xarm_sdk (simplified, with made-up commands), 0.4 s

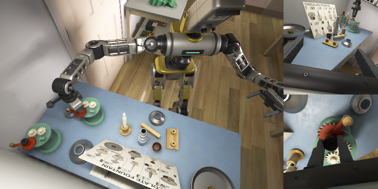R 345 -613 180, 0 0 -100, -73 -68 0, 27. L 393 307 236, 27 -96 -7, -96 -26 -8, 110. Base. Camera 721 -334 926, -52 6 -85, 6 100 4
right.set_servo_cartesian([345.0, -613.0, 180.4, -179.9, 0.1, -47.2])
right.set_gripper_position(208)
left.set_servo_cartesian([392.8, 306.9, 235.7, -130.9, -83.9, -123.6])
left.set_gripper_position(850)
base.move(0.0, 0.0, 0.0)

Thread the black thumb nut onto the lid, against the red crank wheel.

right.set_servo_cartesian([345.1, -613.0, 179.5, -179.9, 0.1, -96.1])
right.set_gripper_position(130)
left.set_servo_cartesian([392.9, 306.8, 235.7, -131.0, -83.9, -123.5])
